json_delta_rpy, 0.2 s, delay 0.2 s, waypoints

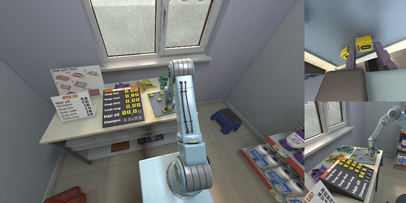R 562 -87 35, 0 0 -100, -33 -94 0, 41. Camera 18 168 732, 67 -14 -73, -21 -98 0

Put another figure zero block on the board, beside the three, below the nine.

{"arm": {"position": {"x": -0.4, "y": -0.6, "z": -5.0}, "rotation": {"roll": -0.1, "pitch": 0.1, "yaw": -0.9}, "grip": 0.02}}
